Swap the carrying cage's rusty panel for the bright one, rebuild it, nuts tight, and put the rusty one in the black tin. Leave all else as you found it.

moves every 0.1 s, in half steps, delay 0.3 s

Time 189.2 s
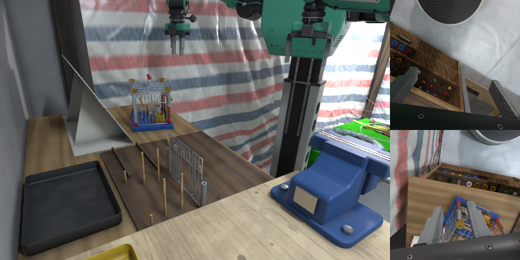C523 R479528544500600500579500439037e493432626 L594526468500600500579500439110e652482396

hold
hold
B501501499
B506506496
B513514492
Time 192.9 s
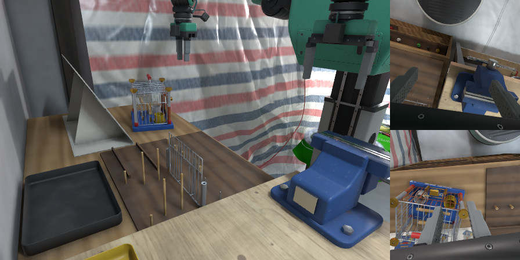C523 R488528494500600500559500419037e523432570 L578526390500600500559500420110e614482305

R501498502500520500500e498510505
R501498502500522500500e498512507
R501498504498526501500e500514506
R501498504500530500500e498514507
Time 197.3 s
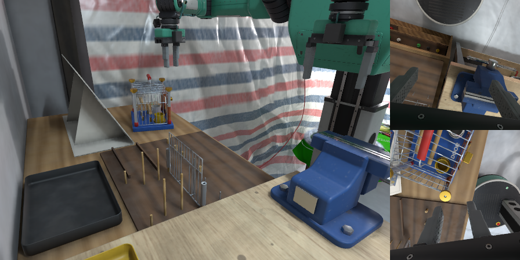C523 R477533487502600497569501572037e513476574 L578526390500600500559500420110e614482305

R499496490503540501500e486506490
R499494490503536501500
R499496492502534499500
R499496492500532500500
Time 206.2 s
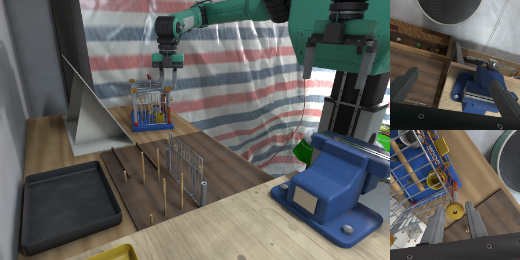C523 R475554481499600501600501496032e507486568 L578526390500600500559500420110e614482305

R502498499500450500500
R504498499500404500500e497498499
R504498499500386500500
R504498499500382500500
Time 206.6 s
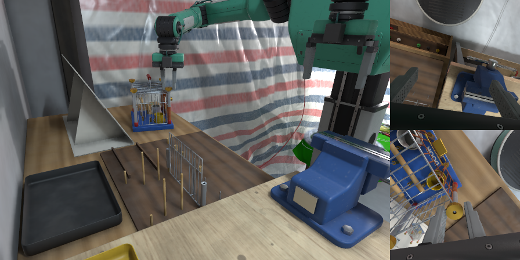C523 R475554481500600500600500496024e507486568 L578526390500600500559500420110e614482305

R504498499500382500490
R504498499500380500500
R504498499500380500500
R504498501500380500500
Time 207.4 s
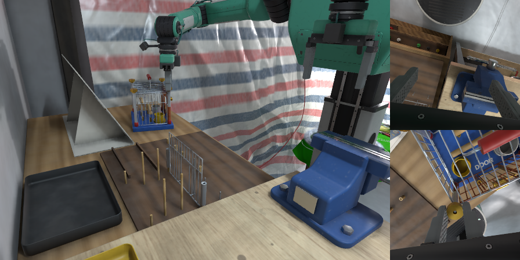C523 R475554481500600500491500600023e507485568 L578526390500600500559500420110e614482305

R504498501500382500500
R503498501500382500500
R503498501500382500500
R503498501500380500500
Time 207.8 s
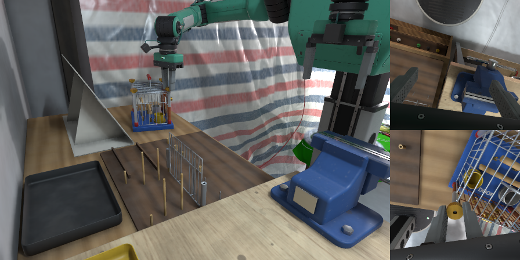C523 R475554481500600500417500555023e506484568 L578526390500600500559500420110e614482305

R503498501500382500500
R503498501500384500500
R503498501500384500500
R503498501500382500500
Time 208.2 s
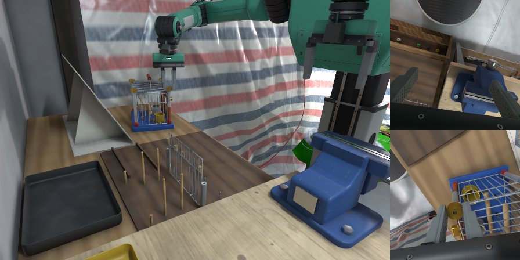C523 R475554481500600500405500469023e506484568 L578526390500600500559500420110e614482305

R503498501500380500500
R502498499500380500500
R502498499500382500500
R502498499500382500500
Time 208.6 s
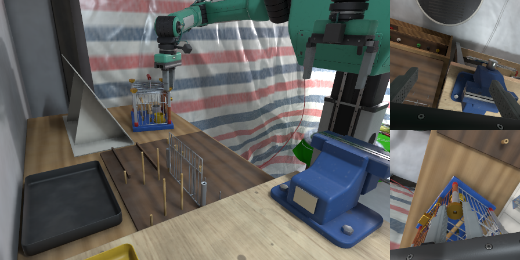C523 R475554481500600500464500407023e506485568 L578526390500600500559500420110e614482305

R502498499500380500500
R502498499500390500500
R502498499500434500500
R502498499500476500500
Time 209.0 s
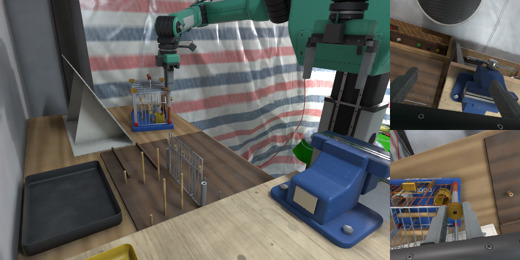C523 R475554481500600501551501414023e506485568 L578526390500600500559500420110e614482305

hold
hold
R502498499500550500510
R502498499500600500509e497498499
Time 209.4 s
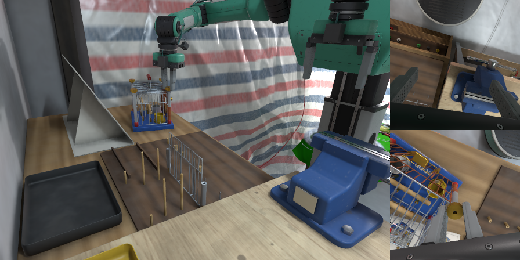C523 R475554481500600501588501452023e506485568 L578526390500600500559500420110e614482305

R502498499500618500500
R504498499500618500500
R504498501500618500500
R504498501499620503500
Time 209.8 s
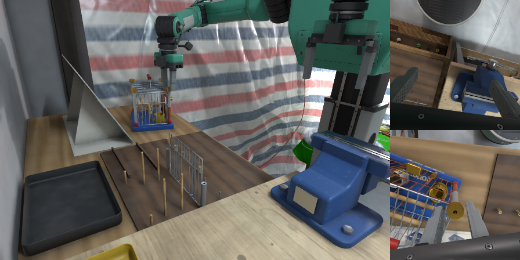C523 R475554481500600501564501423033e506485568 L578526390500600500559500420110e614482305

R504498501499618503500
R504498499500618500500
R502498499500620500500
R502498499500618500500
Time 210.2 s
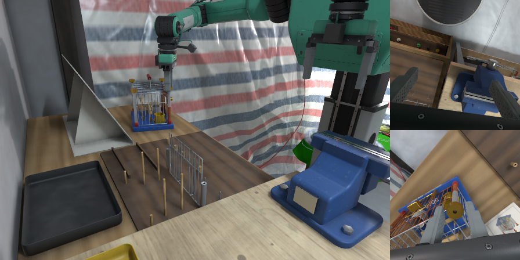C523 R475554481499600501481500402032e506485568 L578526390500600500559500420110e614482305

R503498501500616500500
R504498499498618501500e497494499
R504496499499620503500
R502496499501618502500
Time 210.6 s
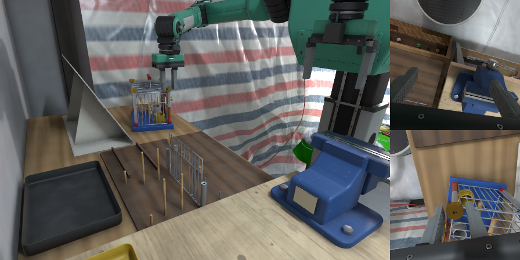C523 R475554481500600501411500454032e506485568 L578526390500600500559500420110e614482305

R504498501500620500500
R502498499500618500500
R502498499500618500500
R504498499500618500500
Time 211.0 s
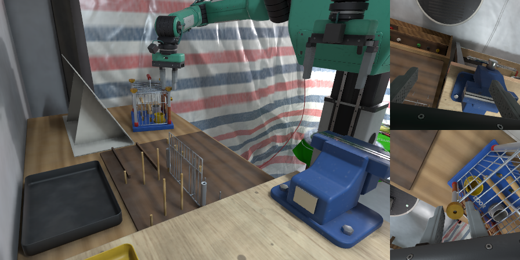C523 R475554481499600501409499541032e506485568 L578526390500600500559500420110e614482305

R504498501500618500500
R503498501501618502500
R502498499501620502500
R504498499500618500500
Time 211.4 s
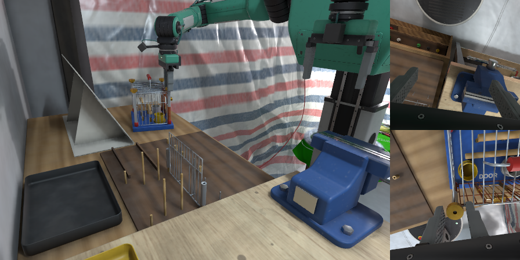C523 R475554481500600501475499597032e506485568 L578526390500600500559500420110e614482305

R504496499500618500500
R503496501500618500500
R503498501500620500500
R502498499500612500500
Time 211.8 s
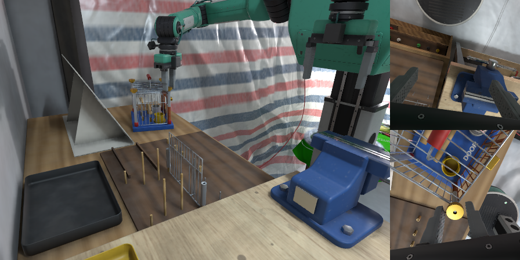C523 R475554481500600501560500580032e506486568 L578526390500600500559500420110e614482305

R504498499500568500500
R504498499500522500500
hold
hold
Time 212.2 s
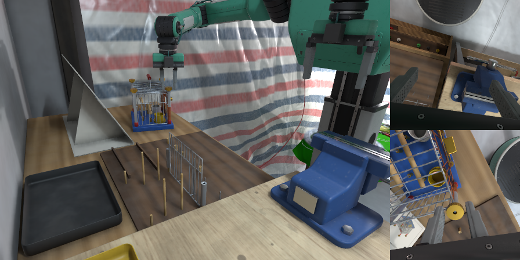C523 R475554481500600500600500504032e507486568 L578526390500600500559500420110e614482305

R503498501501450502485e497496499
R503498501500400500500
R502496499500382500500
R502496499500382500500
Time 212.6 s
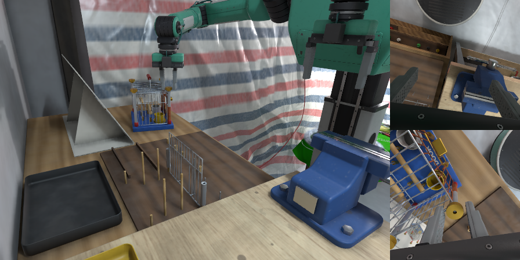C523 R475554481500600500600500495032e507486568 L578526390500600500559500420110e614482305

R502496499500382500500
R502496499501382502490
R502496499501382502500
R502496499500382500500
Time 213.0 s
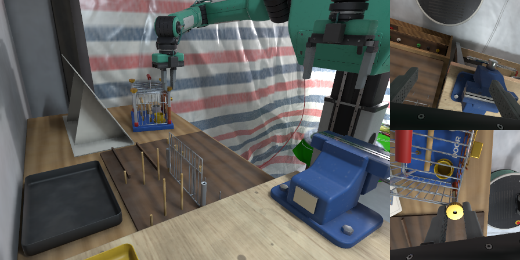C523 R475554481500600500572500569024e506485568 L578526390500600500559500420110e614482305

R502496499500380500500
R502496499500382500500
R502496499500382500500
R502496499500382500500e498496501
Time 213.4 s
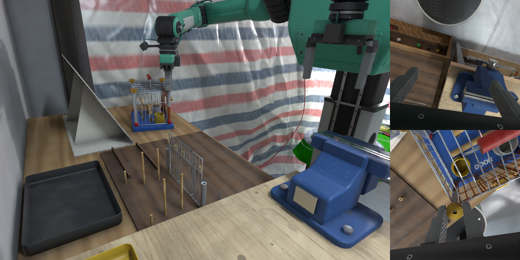C523 R475554481500600501492499600024e506486568 L578526390500600500559500420110e614482305

R503496501500380500500
R503496501500382500500
R503496501500380500500
R502496499500382500500
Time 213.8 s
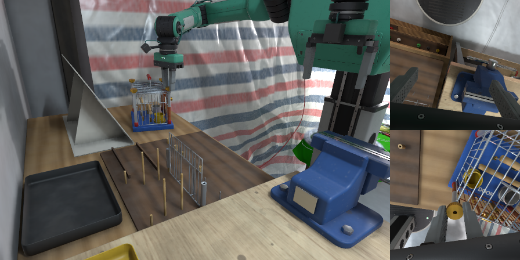C523 R475554481499600501417499555024e506485568 L578526390500600500559500420110e614482305

R502496499500382500500
R502496499500382500500
R503496501500382500500
R503496501502380499500
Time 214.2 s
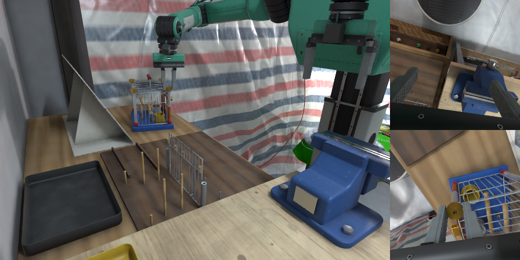C523 R475554481499600500405499470024e507485568 L578526390500600500559500420110e614482305

R503496501502382499500
R502496499500382500500
R502496499500382500500e494494494
R502498499500382500500
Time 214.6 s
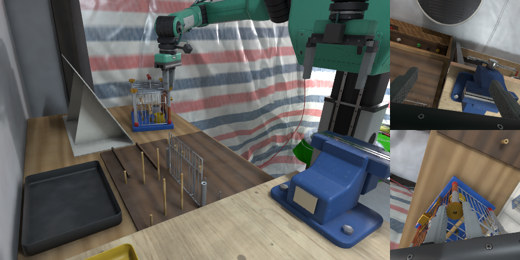C523 R475554481499600500465500406024e507485568 L578526390500600500559500420110e614482305

R502496499500382500500
R504496501500390500500
R504498501501430502500
R504498501501476502500
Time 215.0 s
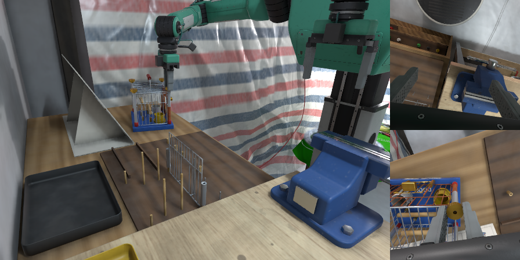C523 R475554481500600500551500414024e506484568 L578526390500600500559500420110e614482305

hold
hold
R503498501500550500510
R503498501500600500508
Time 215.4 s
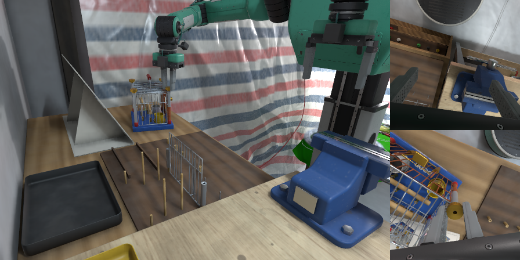C523 R475554481500600500588500452024e506484568 L578526390500600500559500420110e614482305

R504496499501616502500
R504496499501620502500
R502498499500618500500
R502498499500620500500
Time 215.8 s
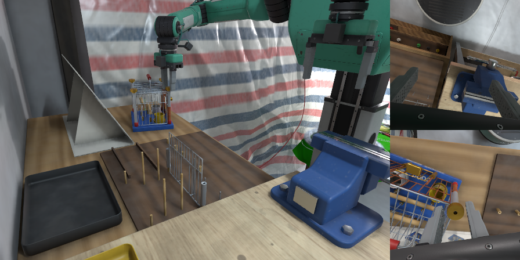C523 R475554482500600500565500424032e506484568 L578526390500600500559500420110e614482305

R504498499500620500500
R504498501500618500500
R503498501500618500500
R502498499498616501500
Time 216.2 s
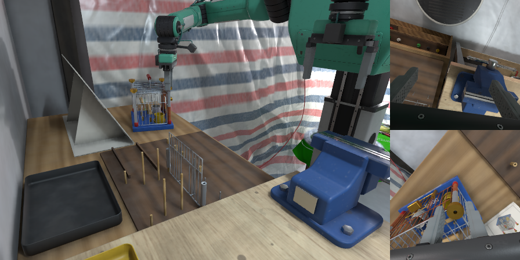C523 R475554481499600501480501402032e506485568 L578526390500600500559500420110e614482305

R504498499499620503500
R504496501500618500500
R504496499500616500500
R502498499500618500500e497500497
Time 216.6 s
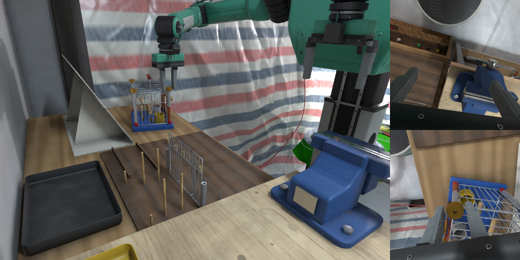C523 R475554481500600500411500454032e506485568 L578526390500600500559500420110e614482305

R502498499500618500500
R502498499501618502500
R504498501501618502500
R504498501500618500500
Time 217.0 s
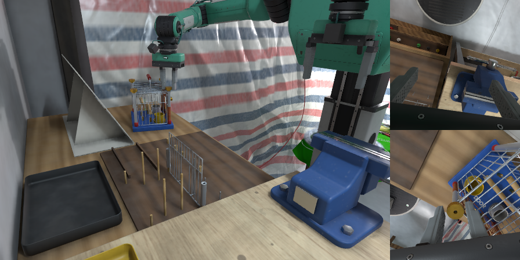C523 R475554481500600500409500541032e506485568 L578526390500600500559500420110e614482305

R502498499500618500500
R502498499500618500500
R502498499500618500500
R502496499500618500500e495494498
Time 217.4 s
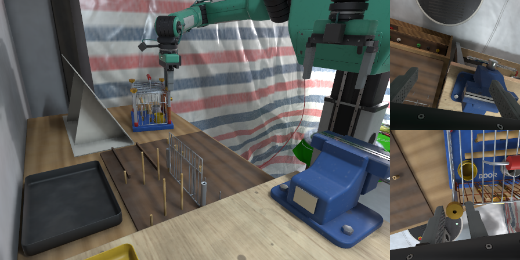C523 R475554481500600501475499597032e507485568 L578526390500600500559500420110e614482305

R504496501501620502500
R502496499501618502500
R504500501500620500500
R503498501500610500500
